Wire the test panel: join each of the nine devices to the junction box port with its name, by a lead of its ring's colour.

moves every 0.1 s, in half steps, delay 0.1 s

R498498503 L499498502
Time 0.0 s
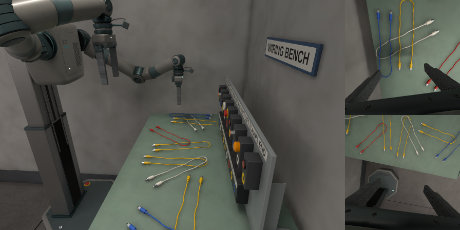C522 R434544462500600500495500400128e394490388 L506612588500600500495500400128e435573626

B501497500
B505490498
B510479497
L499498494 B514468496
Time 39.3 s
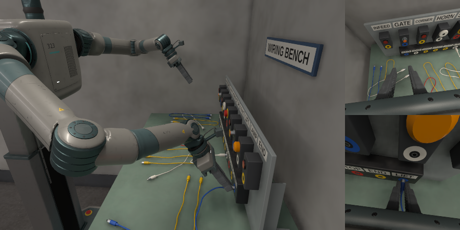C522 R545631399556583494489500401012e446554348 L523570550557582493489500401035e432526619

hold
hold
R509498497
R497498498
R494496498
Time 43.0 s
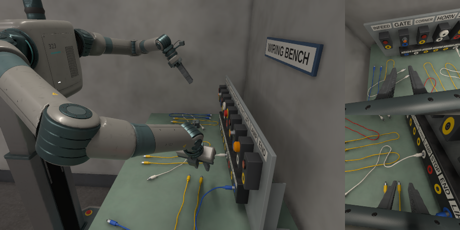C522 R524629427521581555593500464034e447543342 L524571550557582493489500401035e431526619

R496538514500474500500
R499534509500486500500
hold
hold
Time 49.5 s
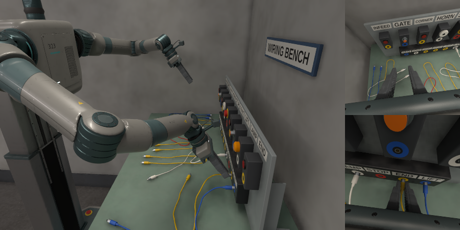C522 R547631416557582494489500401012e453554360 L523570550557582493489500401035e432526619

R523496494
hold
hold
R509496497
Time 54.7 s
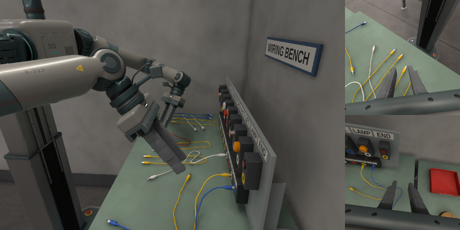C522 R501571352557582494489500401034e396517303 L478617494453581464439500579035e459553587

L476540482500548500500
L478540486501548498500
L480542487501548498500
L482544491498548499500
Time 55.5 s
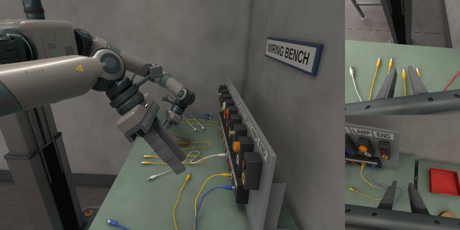C522 R502571351557582494489500401034e396517303 L473632490441580493488500599035e468560566

hold
hold
hold
hold
hold
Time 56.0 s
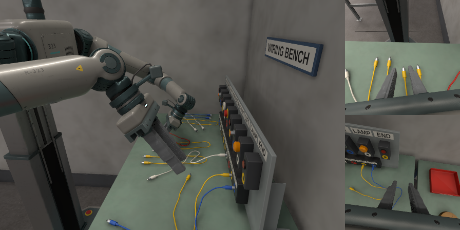C522 R501571351557582494489500401034e396517303 L473635489441581494490500599035e468561564

hold
R498498503 L498500503
R497496505
hold
L498498503
hold
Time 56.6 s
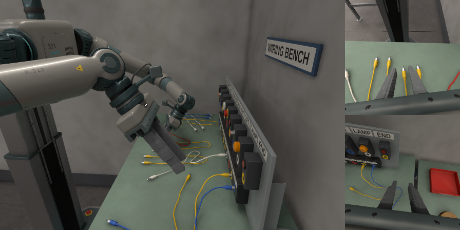C522 R501570352557582494489500401034e396517303 L472635490441581494490500599035e468562564

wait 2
L498520503
L498540503
L496552502
L498546503
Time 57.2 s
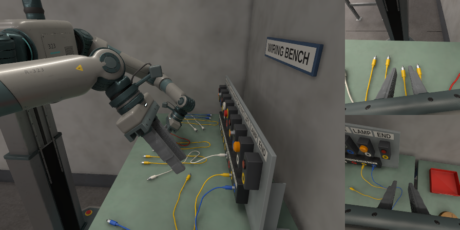C522 R501570352557582494489500401034e396517303 L472641490441580494490500599035e467564563

R499498502 L499536502
L499528502
L497516501
hold
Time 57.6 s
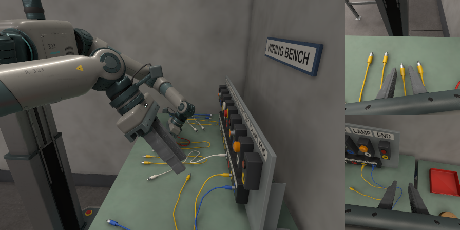C522 R501571352557582494489500401034e396517303 L472646490441580494490500599035e466566561

hold
L499500502501500498466
hold
hold
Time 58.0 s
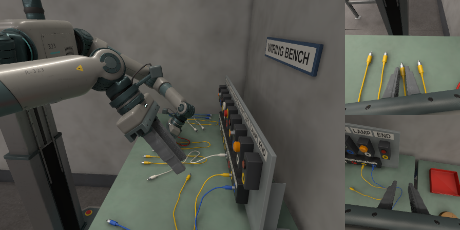C522 R501571352557582494489500401034e396517303 L472647490441581494490500599012e466567561

hold
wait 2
L501476503e508484505
L502454501498498499500
L503438499498488499500
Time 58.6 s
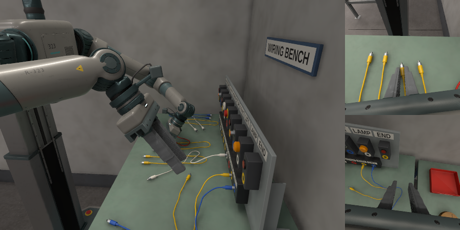C522 R501571352557582494489500401034e396517303 L473644490442581494489500599012e467564563

L503440495499476502500
L505444492499464502500
L508450491499456502500
L511454490500452500500
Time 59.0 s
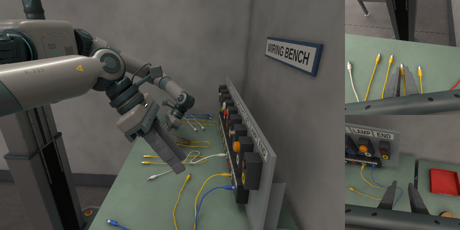C522 R501571352557582494489500401034e396517303 L474634488444581483472500596012e466561569

L514456490500452500500
L518456488500452500500
L520458487499454502500
L524460485499454502500e487484535
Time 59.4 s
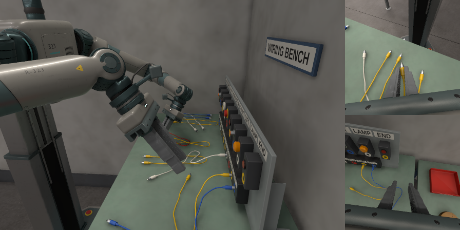C522 R501571352557582494489500401034e396517303 L477627486451581468446500584012e463559577

L529464485499452502500
L530464484498452499500
L534468484498452499500
L535470482498454499500
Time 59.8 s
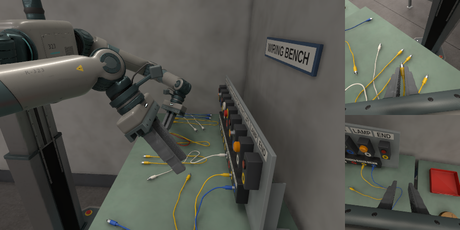C522 R501571352557582494489500401034e396517303 L482621483462581456424500565012e460557583

L540474483500454500500
L543478482500452500500
L543482482500452500500
L544484483500452500500
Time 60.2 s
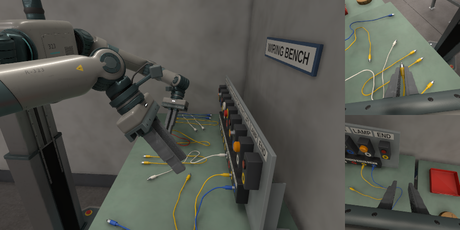C522 R501571352557582494489500401034e396517303 L490617480475581447409500541012e458556586

L547486483498452499500
L547490483498452499500
L549494484498454499500
L549496484500454500500e502500497
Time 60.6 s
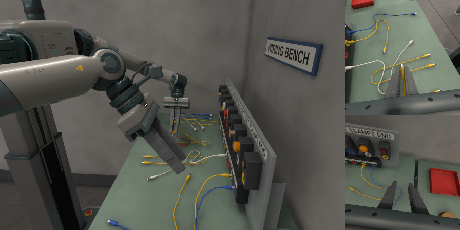C522 R501571352557582494489500401034e396517303 L498616477491581442401500514012e457556587

L549498484500454500500
L548500486500452500500
L546502487500452500500
L548504488499452497500
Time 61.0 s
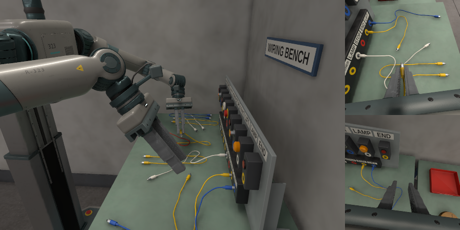C522 R501571352557582494489500401034e396517303 L507616474508581442401499486012e457557586

L548506488499452497500
L547506490500452500500
L547506490500452500500
L547510490500452500500
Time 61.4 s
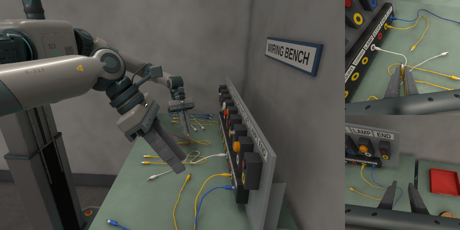C522 R501571352557582494489500401034e396517303 L515617472524581446409499459012e458561583

L546512492501452498500
L545512493501452498500
L547512494500452500500
L544514495498452499500
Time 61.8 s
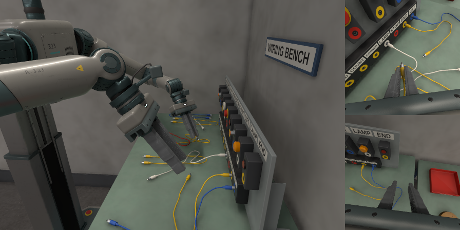C522 R501571352557582494489500401034e396517303 L524620471538581456424500435012e458567576

L544514495498452499500
L543516497501452498500
L543516497501452498500
L542516498501452498500
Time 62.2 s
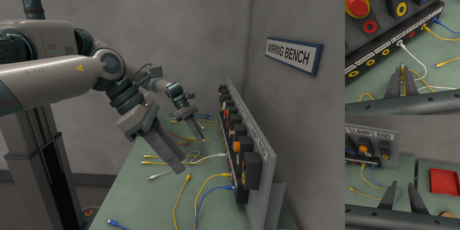C522 R501571352557582494489500401034e396517303 L532622470549581468445500416012e459573567

L540516500500454500500
L540518500500454500500
L539518502500454500500e511520428
L538520501501454498500e511516428
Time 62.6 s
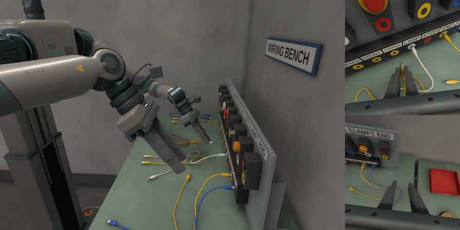C522 R501571352557582494489500401034e396517303 L539626469555581482470499404012e460578555

L538520501501460498500
R498498503 L539522499501474498500
L536520500
L524514499
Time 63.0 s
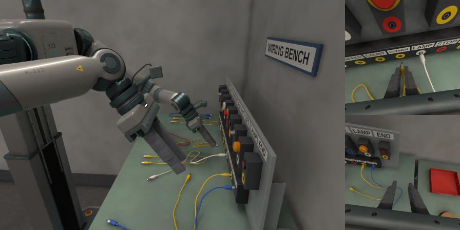C522 R501571351557582494489500401034e396517303 L546630469558581494488500401012e461580546

hold
hold
hold
hold
L509498501
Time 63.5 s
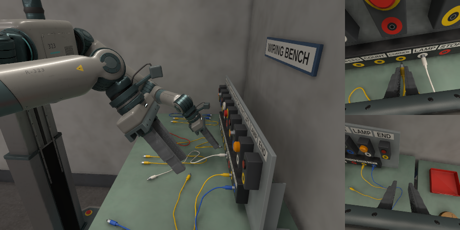C522 R501571352557582494489500401034e396517303 L547631469558581494488500401012e462580545

L519496500
L523496501
L522496500
L523498501
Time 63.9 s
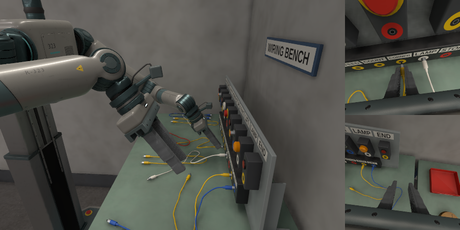C522 R501571352557582494489500401034e396517303 L551631469558581494488501401012e463579543

L525496497
L530496498
L532496499
L524496499
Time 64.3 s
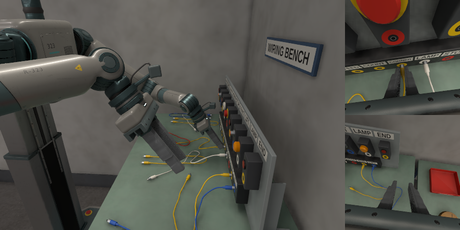C522 R501570352557582494489500401034e396517303 L553631468556582494488501401012e464577541

L524496499
hold
hold
hold
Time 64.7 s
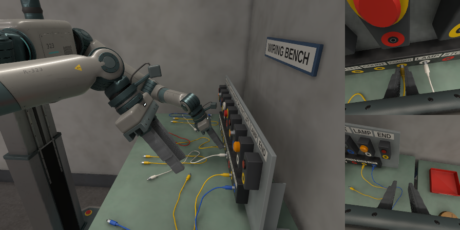C522 R501570352557582494489500401034e397517303 L553631468556583494489501401012e465577540

hold
L509496501
L496496502
L493496503497500493500
hold
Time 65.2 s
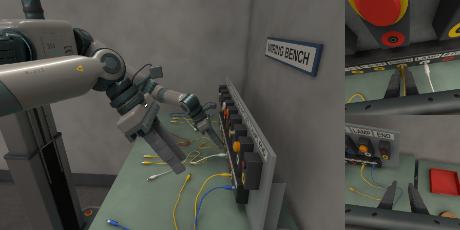C522 R502571351557582494489500401034e396517303 L553631468558581494489501401012e464578541

hold
hold
hold
hold
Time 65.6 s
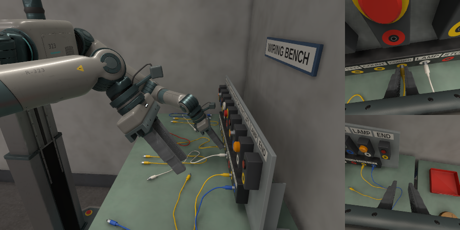C522 R502571352557582494489500401034e396517303 L553631468558581493489500401012e464578542

L494496501500500500522
hold
hold
hold
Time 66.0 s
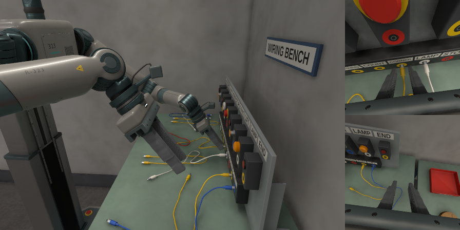C522 R501570352557582494489500401034e396517303 L553631468558581493489500401034e463578542

L489490502500502500500
L469472504500504500500
L455460504500514500500e497492541
L450462503500528500500e497486556
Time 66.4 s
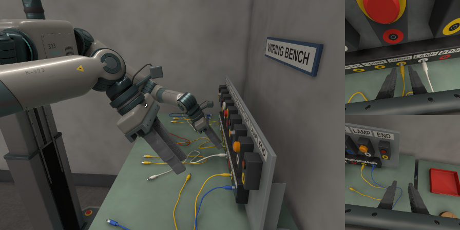C522 R502571352557582494489500401034e396517303 L549627468558581492486500401034e463578545

L452470500500540500500e498480565
L455476499500546500500
L453478498500548500500
L453480498499550502500
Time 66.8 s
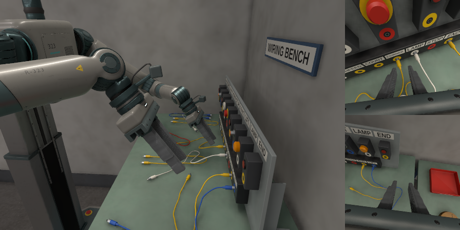C522 R501571352557582494489500401034e396517303 L541623468555581478462501408034e462575557

L452482497499550502500
L452484497499550502500
L449486498498548499500
L449486498498548499500
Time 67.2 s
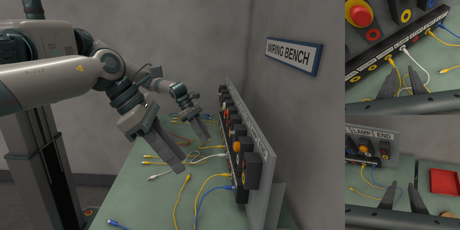C522 R501571352557582494489500401034e396517303 L533620467545581463436500423034e461571567

L448486499500548500500
L450486501499548502500
L447488501499550502500
L447490501499548502500
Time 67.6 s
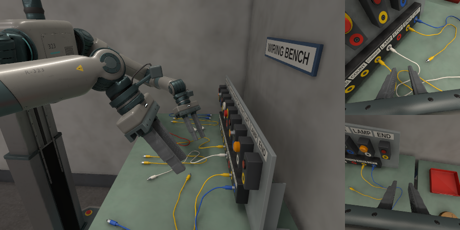C522 R501571352557582494489500401034e396517303 L524619467533581452417500444034e460566574

L447490501500548500500
L446492503500548500500
L446492503500550500500
L445492505500550500500
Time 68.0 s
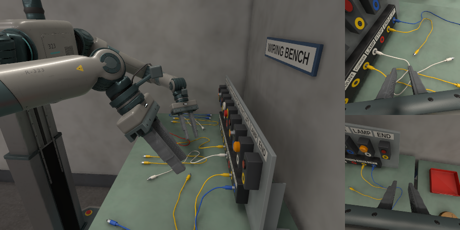C522 R501571352557582494489500401034e396517303 L515617467518581444405500470034e461561578

L444494502499550502500
L443494503499548502500
L445494505500548500500
L446496506500548500500
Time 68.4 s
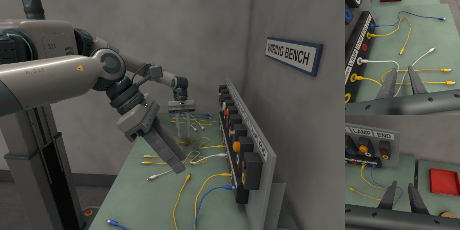C522 R501571352557582494489500401034e396517303 L506616467501581441400500499034e461559580

L443498506500550500500
L443500506500550500500
L443500506500548500500e514492485
L445500507500548500500
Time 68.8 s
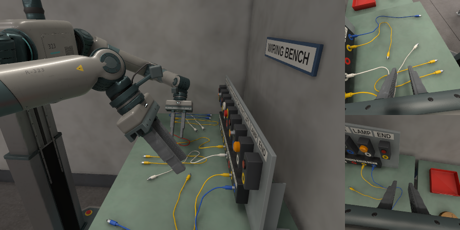C522 R501571352557582494489500401034e396517303 L497617468484581444404500528034e463558578

L445500507500548500500
L446502510499550502500
L446504510499548502500
L446506510500548500500
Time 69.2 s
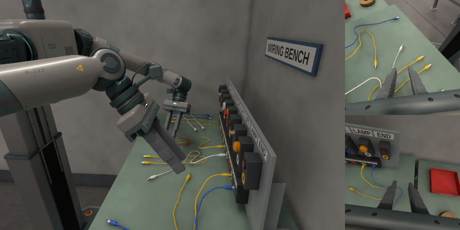C522 R501571352557582494489500401034e396517303 L488617469468581451416500554034e465557575

L446508510500548500500
L447508511500550500500
L449510512500548500500
L450512511500548500500
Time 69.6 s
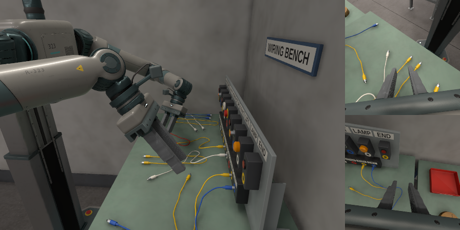C522 R501571352557582494489500401034e396517303 L479619471455581462435500576034e467558571

L452514512500548500500
L454516513500548500500
L454520513500550500500e518502457
L456522512500548500500
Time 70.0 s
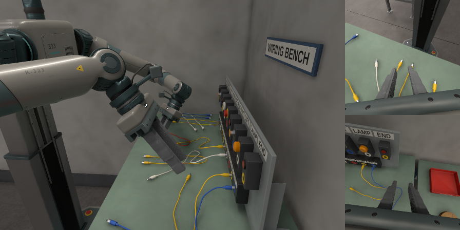C522 R501571352557582494489500401034e396517303 L471622472446581476459501591034e469559565

L458526513500548500500
L462528514500548500500
L468532513501550498500
L474536511501548498500
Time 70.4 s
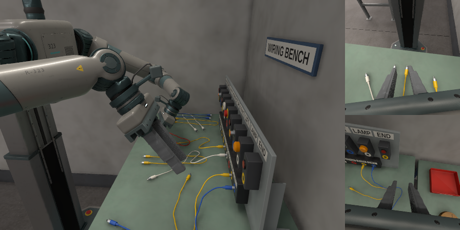C522 R501571352557582494489500401034e396517303 L464627474442581492488500599034e472560557

L479540510500542500500
L485544509500528500500
L490538508500516500500
hold
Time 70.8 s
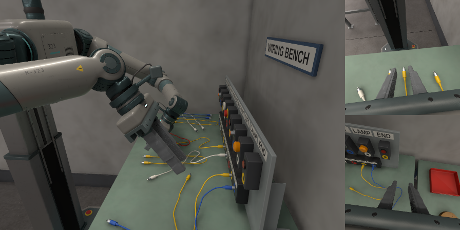C522 R501571352557582494489500401034e396517303 L462634475441581504507500600034e472563551

hold
L497500501
hold
hold
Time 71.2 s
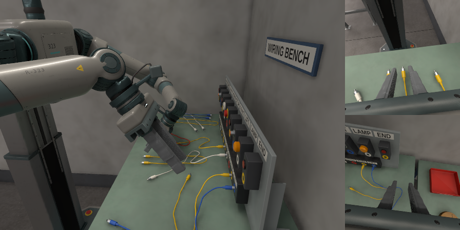C522 R501571352557582494489500401034e396517303 L461635476441581505508500600034e472564551

L499520502
L499542502
L498552503
L499546502
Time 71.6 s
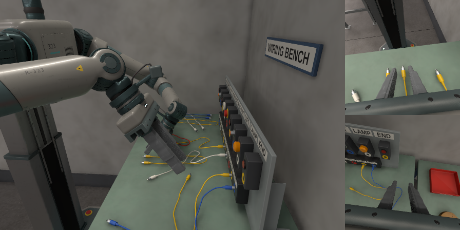C522 R501571352557582494489500401034e396517303 L461641475441581505508500600034e471566549

L496536502
L496528502
L498516503
L499508502
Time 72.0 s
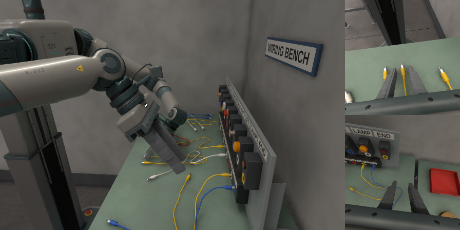C522 R501571352557582494489500401034e396517303 L461646476441581505508500600034e469569548

hold
L499500502500500500466
hold
hold
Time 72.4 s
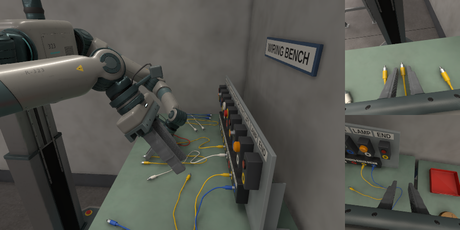C522 R501571352557582494489500401034e396517303 L461647475441581505508500600012e469569548

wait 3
L499474502e509484504
L501452503500498500500e514474511
L504438501500486500500
L506438499500472500500
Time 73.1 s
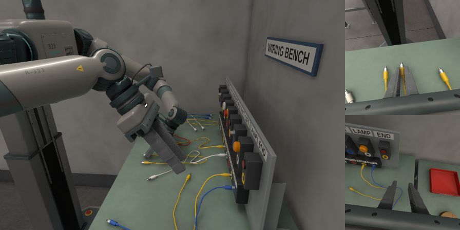C522 R501571352557582494489500401034e396517303 L462642476441581504508500600012e471566550

L507442497500462500500
L508446498500456500500
L513450499499454502500
L516452498499452502500
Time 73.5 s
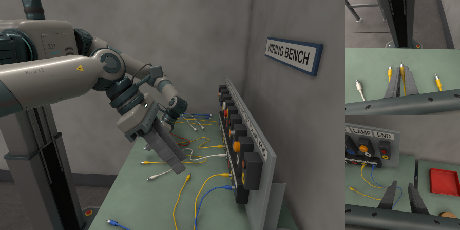C522 R501571352557582494489500401034e396517303 L463633475442581492485500599012e470563559

L520454499499452502500
L523456498500452500500
L527458499500452500500
L531460501500452500500
